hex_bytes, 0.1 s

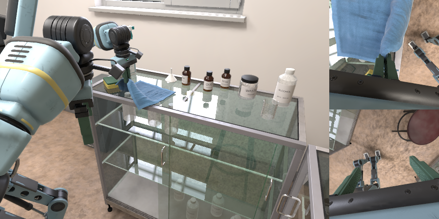R -184 305 456, 0 100 1, 28 1 -96, 110. L -174 414 986, 5 100 8, -64 9 -77, 4. Camera 1453, 0 50 86, 100 0 0

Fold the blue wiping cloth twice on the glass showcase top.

8008008008008008000007F67407F57F87FB7E3FFF
